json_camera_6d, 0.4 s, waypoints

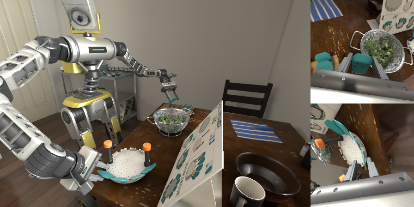R -183 239 500, 34 52 79, -42 83 -37, 28. L 126 -31 963, 38 88 -30, -83 18 -52, 57. Base. Camera 484, 1 -93 -37
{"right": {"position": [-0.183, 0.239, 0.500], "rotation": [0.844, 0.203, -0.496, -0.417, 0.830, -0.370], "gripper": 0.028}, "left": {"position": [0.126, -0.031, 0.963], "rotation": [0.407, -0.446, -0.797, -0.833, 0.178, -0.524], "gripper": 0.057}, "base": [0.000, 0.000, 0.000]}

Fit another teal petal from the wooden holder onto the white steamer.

{"right": {"position": [-0.163, 0.172, 0.506], "rotation": [0.844, 0.202, -0.496, -0.417, 0.830, -0.371], "gripper": 0.028}, "left": {"position": [0.076, -0.020, 0.881], "rotation": [0.139, -0.433, -0.891, -0.985, 0.028, -0.167], "gripper": 0.052}, "base": [0.000, 0.000, 0.000]}
